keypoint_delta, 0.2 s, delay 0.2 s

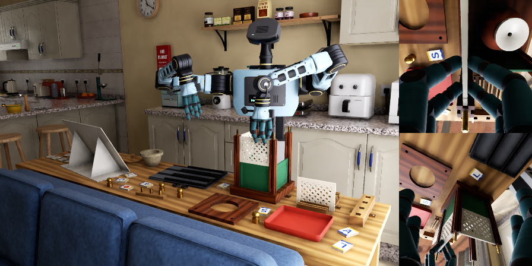R -27 216 1456, 21 98 -2, 10 0 100, 112, tips 19 -66 131, 19 66 131, -19 66 131, -19 -66 131. L 241 309 1344, -1 100 -2, 59 2 80, 3, tips 19 9 131, 19 -10 131, -19 -10 131, -19 9 131. Base. Camera 556, -1 20 98, 100 2 0

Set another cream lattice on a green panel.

R500500500t500500500i500500500r500500500 L500483500508501510493500490t500507500i500495500m500494500r500507500
